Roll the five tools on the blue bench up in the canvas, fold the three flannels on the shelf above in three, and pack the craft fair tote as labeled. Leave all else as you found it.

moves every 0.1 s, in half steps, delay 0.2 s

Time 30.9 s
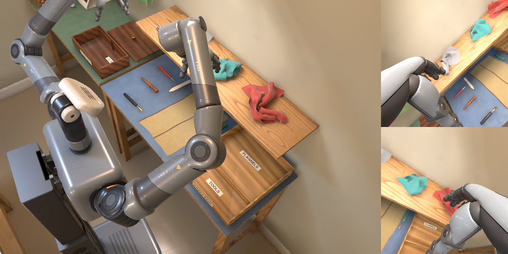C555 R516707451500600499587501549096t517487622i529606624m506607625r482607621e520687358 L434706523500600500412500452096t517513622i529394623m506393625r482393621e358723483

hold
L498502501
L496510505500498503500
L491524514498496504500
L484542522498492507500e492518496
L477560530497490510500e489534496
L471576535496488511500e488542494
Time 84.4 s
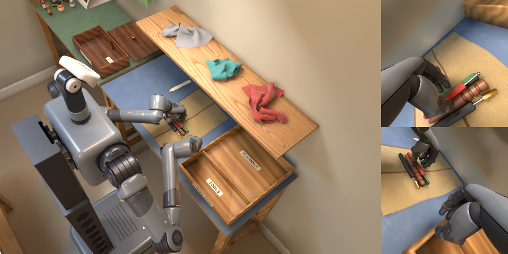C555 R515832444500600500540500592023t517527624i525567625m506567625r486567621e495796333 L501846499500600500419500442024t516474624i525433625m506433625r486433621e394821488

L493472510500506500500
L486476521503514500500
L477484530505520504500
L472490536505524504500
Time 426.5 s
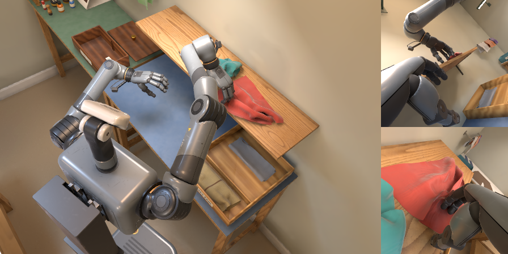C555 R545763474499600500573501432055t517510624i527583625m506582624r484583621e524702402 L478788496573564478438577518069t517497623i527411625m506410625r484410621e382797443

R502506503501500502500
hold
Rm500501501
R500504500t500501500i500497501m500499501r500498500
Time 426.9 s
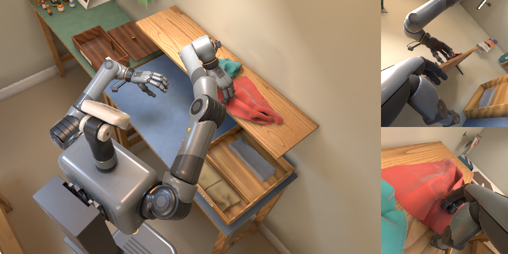C555 R546763474500600500573500432055t517510624i527583624m506583624r484583621e524702402 L478788496573564478438577518069t517497623i527411625m506410625r484410621e382797443

R502504499t500504500i499495501m500496501r500495500
R505506496i499495501m500496501
R505506496t500504500i500495500m500495500r500495500
R503506498t500504500i499495500m500495500r500495500
R503506498t500504500i499495500m500495500r500495500e499494498
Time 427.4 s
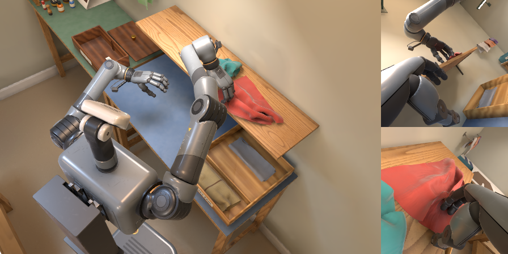C555 R546763474500600500573500432049t517513624i526579625m506580624r485579621e524701401 L478788496573564478438577518069t517497623i527411625m506410625r484410621e382797443

R505506496t500504500i499495500m500495500r500495500
R503506498t500504500i499494500m500496501r500495500
R505506496t500505500i499494500m500496501r500495500
R505506496t500505500i499494500m500495500r500495500
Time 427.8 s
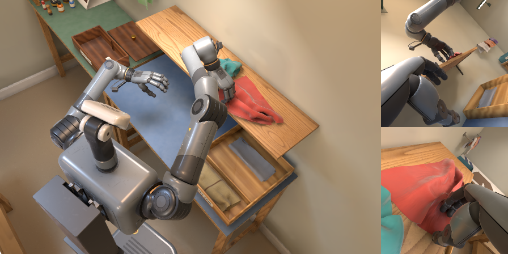C555 R547763473500600501573500432038t517518624i526573625m506573624r485572621e525700400 L478788496573564478438577518069t517497623i527411625m506410625r484410621e382797443

R505506496t500505500i499494500m500495500r500495500
R503506498500500500500t500505500i499494500m500495500r500495500
R503506498t499506500i499494500m500495500r500494500
R503506498t499506500i499494500m500495500r500494500
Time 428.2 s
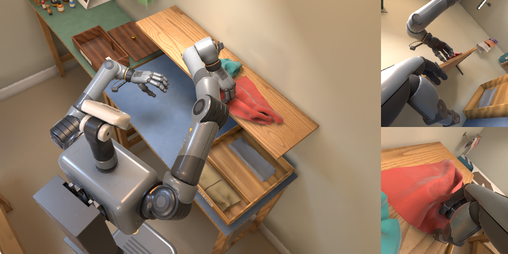C555 R548763472500600501573501432028t517523624i525567625m506568624r486567621e525699400 L478788496573564478438577518069t517497623i527411625m506410625r484410621e382797443

R505506496t500506500i499494500m500495500r501494500
R505508496498500501500t500506500i499493500m500495500r501494500
R505508496t500506499i499493499m500495500r501494500
R503508498t500506499i499493499m500495500r501494500
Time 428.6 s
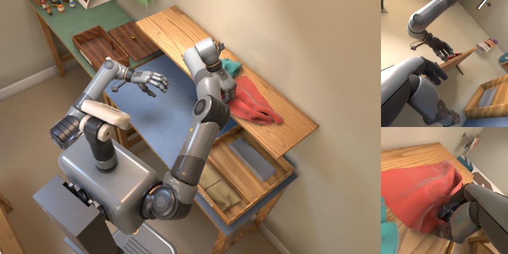C555 R549763471500600501573500432015t517529624i525561625m506562625r486560621e526699399 L478788496573564478438577518069t517497623i527411625m506410625r484410621e382797443

R503508498t500506500i499494500m500495500r501494500
R503506498i500495500m500495500r501494500
R505508496t500506500i499494499m500495500r500495499
Rt500508499m500495500
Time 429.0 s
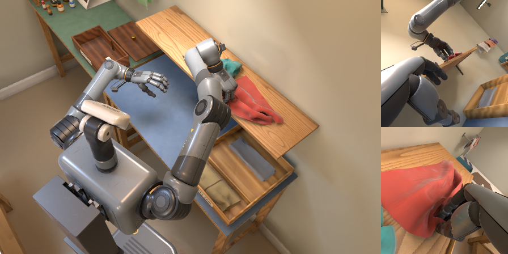C555 R550763470500600500573500432003t516534624i524553625m506555625r487552622e527698398 L478788496573564478438577518069t517497623i527411625m506410625r484410621e382797443

Rt500504499m500495500
R503508498t501510497i500495498m500498499r500499500
Rt503523492i499488495m500495497
Rt505534485i499482491m500493495
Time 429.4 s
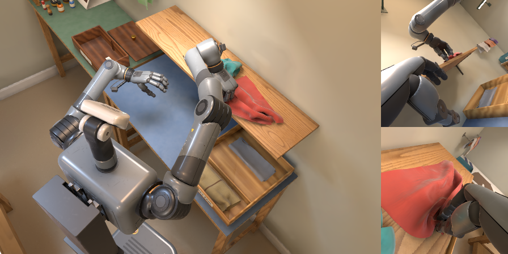C555 R550763470500600500573500432000t516535625i524550625m506550625r487548621e527698398 L478788496573564478438577518069t517497623i527411625m506410625r484410621e382797443

Rt506537482i498479490m500491495
hold
Rt506536483
hold
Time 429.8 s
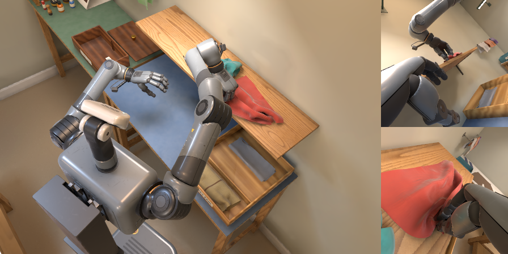C555 R551763470500600500573500432000t515537624i524550625m506550624r487547621e527698398 L478788496573564478438577518069t517497623i527411625m506410625r484410621e382797443

hold
R499502498497498500500
R496496498497496500500
R494486499498494497500
R492474499496492495500
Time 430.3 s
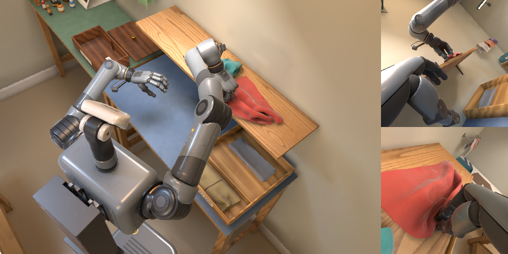C555 R550762470500600499574499433000t515538624i524550625m506551624r487547621e527698398 L478788497573564478438577518069t517497623i527411625m506410625r484410621e382797443

R489466498496490495500
R488464497495486494500
R485464494493484490500
R482466493493480488500
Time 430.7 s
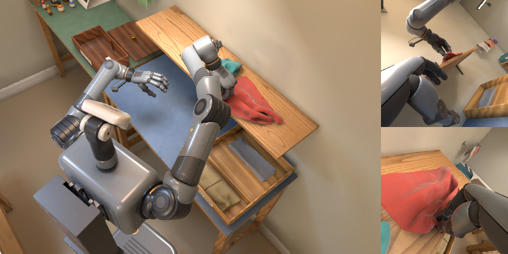C555 R548756469504600496579495439000t515538624i524550625m506551625r487547621e525695397 L478788497573564478438577518069t517497623i527411625m506410625r484410621e382797443

R481468495492478486500e479470489
R480466493492476486500
R478466491491476484500
R480466490489476486500
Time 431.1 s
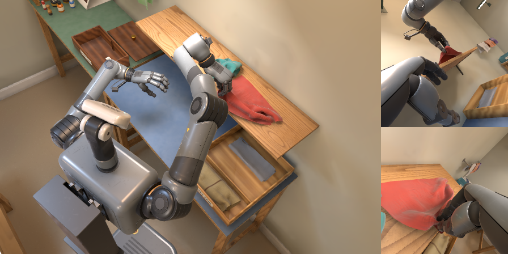C555 R545750468513599493586485451000t515538624i524550625m506551625r487547621e523690395 L478788497573564478438577518069t517497623i527411625m506410625r484410621e382797443

R480466490489476486500
R481466492491476484500
R478464491491476484500
R477462490491476484500
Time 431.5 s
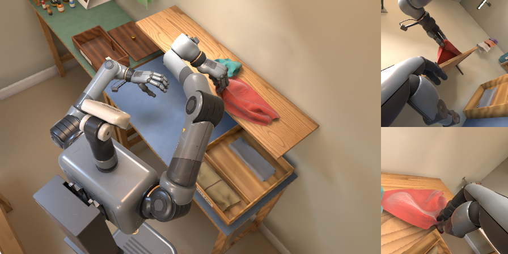C555 R541742466526596489591472469000t514538624i524550625m506551625r487547621e519684391 L478788497573564478438577518069t517497623i527411625m506410625r484410621e382797443

R477464490491474484500
R481466492491476484500e483474475
R484464492494478485500e482474473
R485462494495478484500
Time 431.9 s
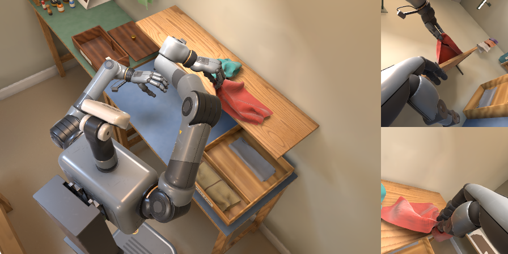C555 R537733464541591489590458491000t514538624i524549625m506551625r487547621e516678385 L478788496573564478438577518069t517497623i527411625m506410625r484410621e382797443

R485462494497478482500
R487462492498476484500
R487462492498476484500
R487462492498478484500
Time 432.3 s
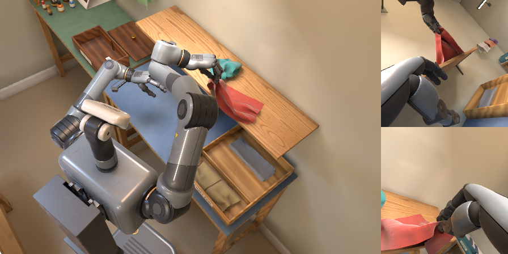C555 R534726463552585493586449505000t514538624i524549624m506551625r487547621e513674381 L478788497573564478438577518069t517497623i527411625m506410625r484410621e382797443

R487462492497478482500
R487462492497478482500
R487460492497476482500e494480462
R487460492498476481500
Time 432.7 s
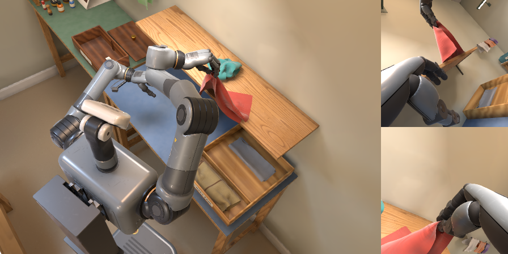C555 R532717462563577502575438522000t514538624i524549624m506551624r487547621e513668372 L478788497573564478438577518069t517497623i527411625m506410625r484410621e382797443

R488464491498480484500e511490469
R491472492499484488500e527498479
R496482498500490493500e523502487
R500492500499494496500
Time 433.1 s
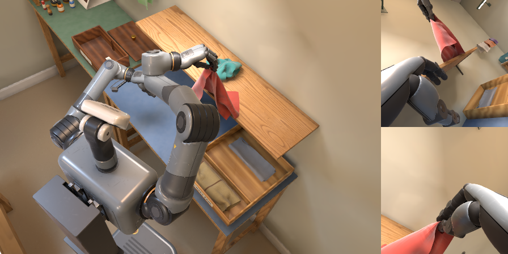C555 R529709460570570511564431533000t514538624i524548624m506551624r487547621e513666367 L478788496573564478438577518069t517497623i527411625m506410625r484410621e382797443

hold
hold
hold
hold
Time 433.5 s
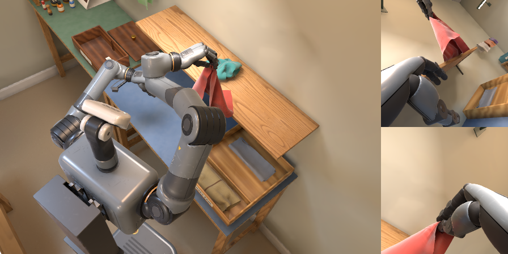C555 R529708461572568513561429536000t514538624i524548624m506551624r487547621e516666365 L478788497573564478438577518069t517497623i527411625m506410625r484410621e382797443

hold
hold
hold
hold
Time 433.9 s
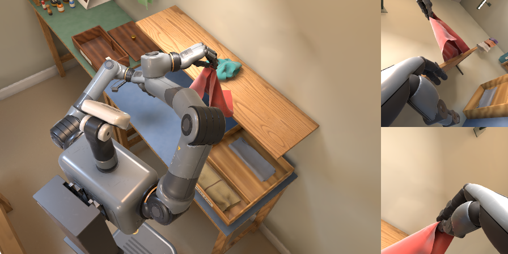C555 R529708460572568513561429536000t514538624i524548624m506551624r487547621e516666365 L478788496573564478438577518069t517497623i527411625m506410625r484410621e382797443

hold
hold
hold
hold
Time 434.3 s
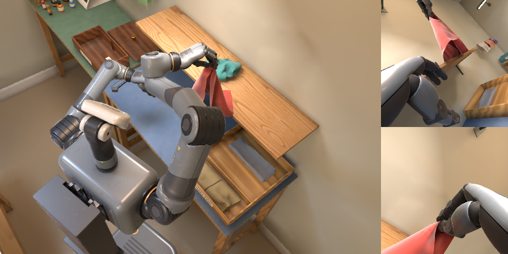C555 R529708460572568513561429536000t514538624i524548624m506551624r487547621e516666365 L478788497573564478438577518069t517497623i527411625m506410625r484410621e382797443

hold
hold
hold
hold
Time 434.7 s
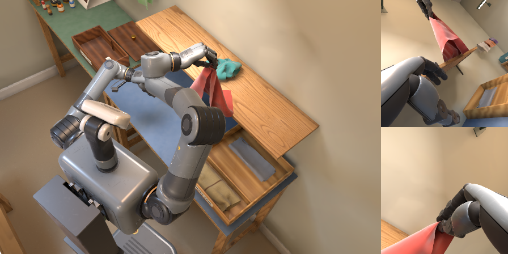C555 R529708460572568513561429536000t514538624i524548624m506551624r487547621e516666365 L478788497573564478438577518069t517497623i527411625m506410625r484410621e382797443

hold
hold
hold
hold
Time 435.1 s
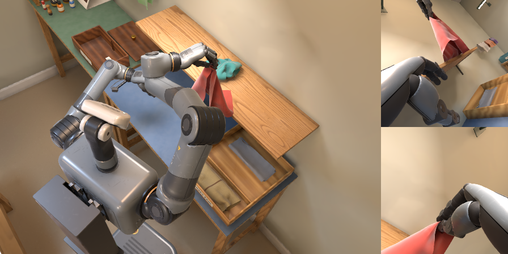C555 R529708460572568513561429536000t514538624i524548624m506551624r487547621e516666365 L478788497573564478438577518069t517497623i527411625m506410625r484410621e382797443

hold
hold
hold
hold
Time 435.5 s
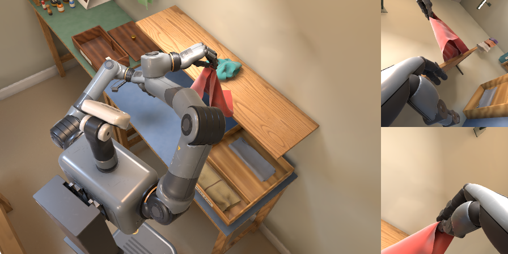C555 R529708460572568513561429536000t514538624i524548624m506551624r487547621e516666365 L478788497573564478438577518069t517497623i527411625m506410625r484410621e382797443

hold
hold
hold
hold
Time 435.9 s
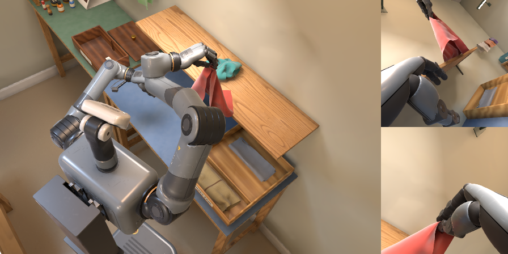C555 R529708460572568513561429536000t514538624i524548624m506551624r487547621e516666365 L478788497573564478438577518069t517497623i527411625m506410625r484410621e382797443

hold
hold
hold
hold
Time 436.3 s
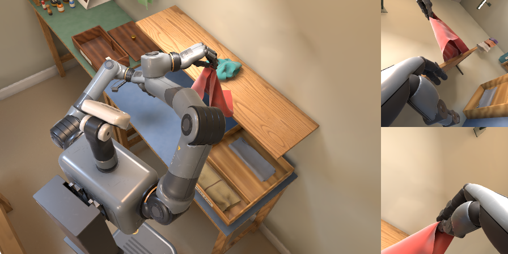C555 R529708460572568513561429536000t514538624i524548624m506551624r487547621e516666365 L478788497573564478438577518069t517497623i527411625m506410625r484410621e382797443

hold
hold
hold
hold
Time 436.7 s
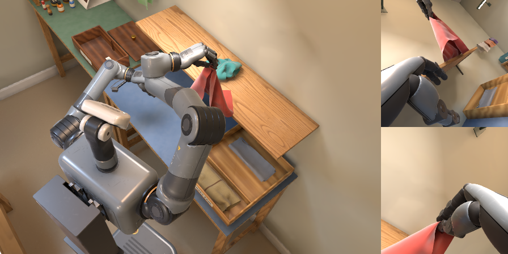C555 R529708460572568513561429536000t514538624i524548624m506551624r487547621e516666365 L478788497573564478438577518069t517497623i527411625m506410625r484410621e382797443

hold
hold
hold
hold
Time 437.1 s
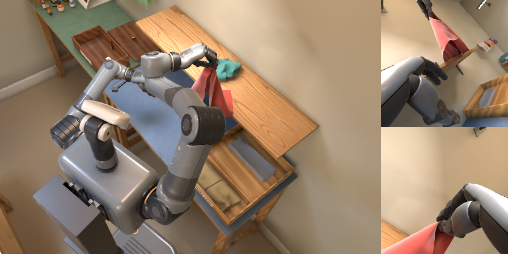C555 R529708460572568513561429536000t514538624i524548624m506551624r487547621e516666365 L478788497573564478438577518069t517497623i527411625m506410625r484410621e382797443

hold
hold
hold
hold
